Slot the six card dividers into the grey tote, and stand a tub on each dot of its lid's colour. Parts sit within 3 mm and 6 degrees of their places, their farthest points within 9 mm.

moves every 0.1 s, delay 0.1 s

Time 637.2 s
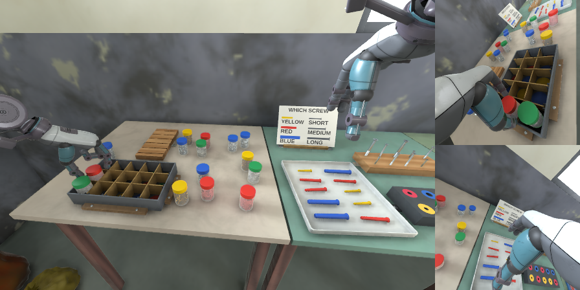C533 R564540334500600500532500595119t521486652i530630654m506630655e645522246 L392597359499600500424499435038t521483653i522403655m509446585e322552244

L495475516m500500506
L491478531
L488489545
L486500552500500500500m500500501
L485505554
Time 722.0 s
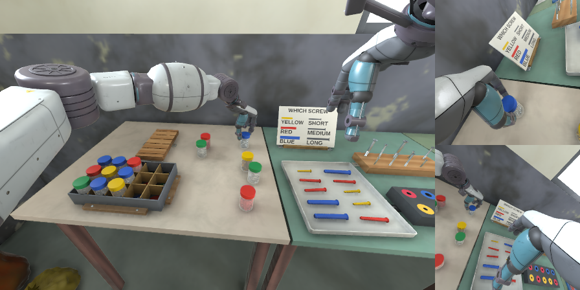C533 R564541334500600500532500595119t521486652i530630654m506630655e645522246 L527599421500600500423500436025t521475653i522413655m509445593e412533341

Lt500490498i501510497m500500497
L500499500t501483496i502517495m500501496
L500489500t502481496i503518496
L499478499t502481496i503518496m500500496
L492472493m500500496
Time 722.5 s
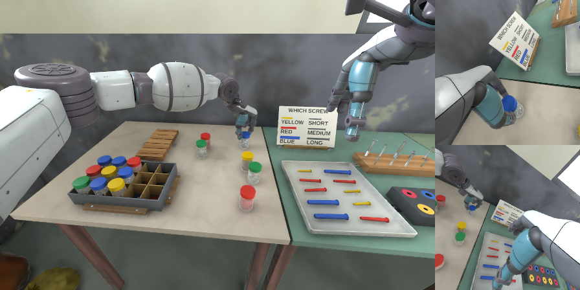C533 R564541334500600500532500595119t521486652i530630654m506630655e645522245 L527597420500600500423500436022t521473653i523415654m509446589e412532341

L483474485m500500496
L472480477m500500496
L464487470e455495484
L459493467m500500496
L459494466
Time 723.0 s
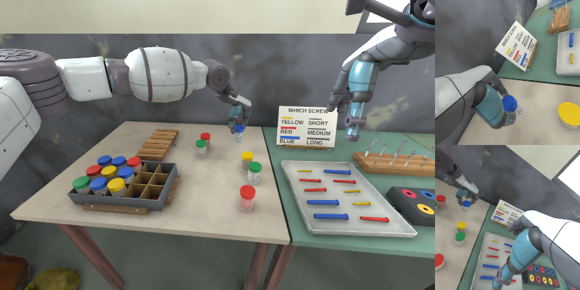C533 R564541334500600500532500595119t521486652i530630654m506630655e645522246 L516586411500600501423500436022t521473653i523415655m509446583e398526336

L459494466
L460495466m500499498
L459495466e456506474
L459495466
L459495466
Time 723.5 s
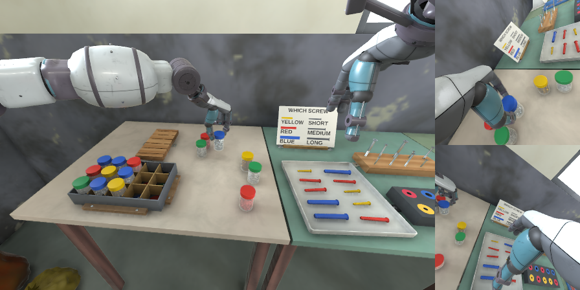C533 R564541334500600500532500595119t521486652i530630654m506630655e645522246 L495584393500600501423501436023t521473653i523415655m509445579e373526323

L460495466
L460495466
L459495466e462513464
L458495466
L458496466
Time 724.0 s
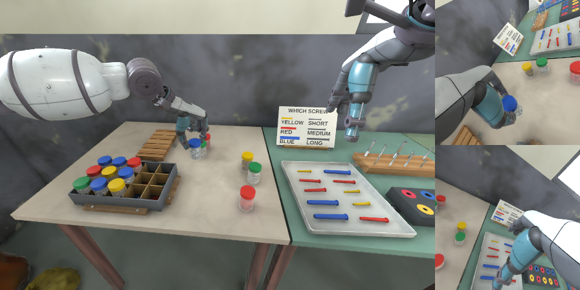C533 R564541334500600500532500595119t521486652i530630654m506630655e645522246 L473582375500600501423501436023t521473653i523415655m509445579e351530305

L459494466
L460495466
L460495466
L459496466
L459495467
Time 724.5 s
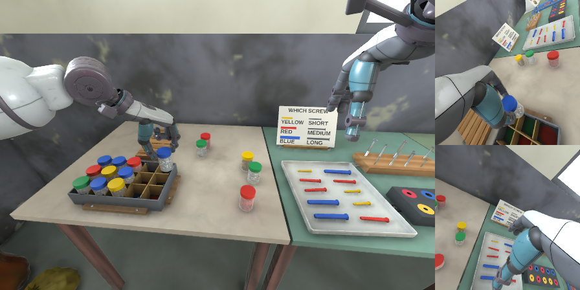C533 R564541334500600500532500595119t521486652i530630654m506630655e645522246 L452579357500600501423501436023t521473653i523415655m509445579e334537281

L460495468
L467496473
L476498480e490513470
L488499490e495503485
hold
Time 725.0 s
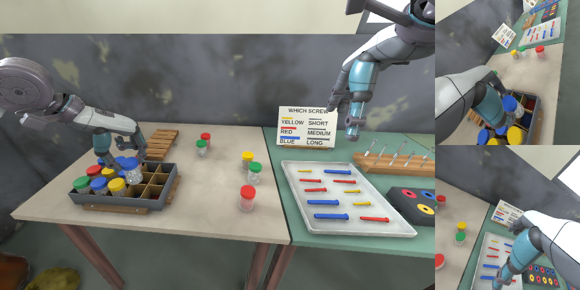C533 R564541334500600500532500595119t521486652i530630654m506630655e645522246 L434577342501600501423501436023t521473653i523415655m509445579e325549259

L500500501
hold
Lt503481496m500499500
hold
L499505500
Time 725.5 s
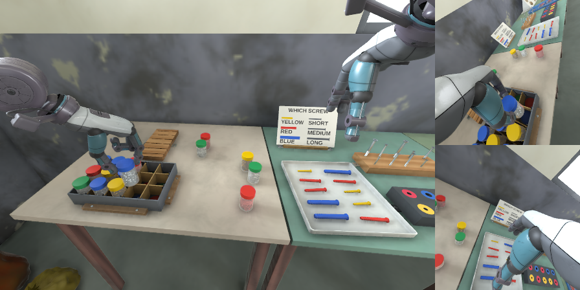C533 R564541334500600500532500595119t521486652i530630654m506630655e645522245 L433578341500600500423500436023t522473653i523415655m509445579e324548257

L499515502
L499525503
L499532501
L499533500
L500531499
